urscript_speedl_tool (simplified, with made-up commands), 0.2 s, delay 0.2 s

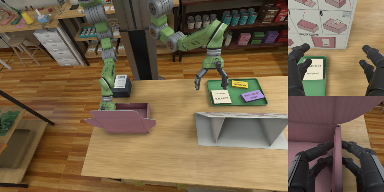R -330 799 342, -11 69 -72, -99 -12 4, 6, tips 18 -10 143, 18 12 145, -18 8 144, -18 -13 145. L 244 636 451, -4 82 -57, -100 0 8, 110, tips 18 63 147, 18 -63 147, -18 -63 146, -18 63 147. Base. Camera 829, -12 83 55, 99 14 0

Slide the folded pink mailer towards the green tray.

right: speedl(in_tool([0.000, 0.000, 0.000, 0.00, 0.00, 0.00]), a=5)
right: rq_move(255)
right: set_thumb([0.000, 0.000, 0.000])
right: set_index([0.000, 0.000, 0.000])
right: set_middle([0.000, 0.000, 0.000])
right: set_ring([0.000, 0.000, 0.000])
left: speedl(in_tool([0.000, 0.000, 0.000, 0.00, 0.00, 0.00]), a=5)
left: rq_move(33)
left: set_thumb([0.000, 0.000, 0.000])
left: set_index([0.000, 0.000, 0.000])
left: set_middle([0.000, 0.000, 0.000])
left: set_ring([0.000, 0.000, 0.000])
set_base([-0.135, 0.252, -0.01])
